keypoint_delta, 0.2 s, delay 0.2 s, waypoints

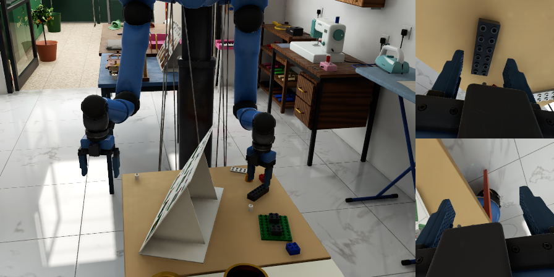R -330 673 1202, 0 100 0, -100 0 7, 94. L 203 764 1328, 0 100 0, -76 -1 65, 58. Base. Camera 825, 1 41 91, 100 -2 0

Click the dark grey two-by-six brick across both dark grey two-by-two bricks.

R501500499 L502535501500501500501501500 B500500500
